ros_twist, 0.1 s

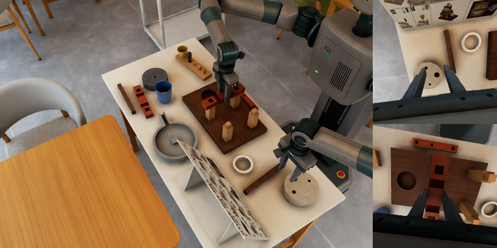R 492 -240 142, 0 0 -100, 1 100 0, 40. L 528 219 176, 0 0 -100, 0 -100 0, 51. Base. Camera 1102 530 1258, -28 -52 -81, -86 51 -4

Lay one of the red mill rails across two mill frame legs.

right_twist: {linear: {x: -0.009, y: 0.000, z: 0.001}, angular: {x: 0.00, y: 0.00, z: 0.00}}
right_gripper: {position: 0.030}
left_twist: {linear: {x: 0.000, y: 0.000, z: 0.000}, angular: {x: 0.00, y: 0.00, z: 0.00}}
left_gripper: {position: 0.051}
cmd_vel: {linear: {x: 0.000, y: 0.000}, angular: {z: 0.00}}
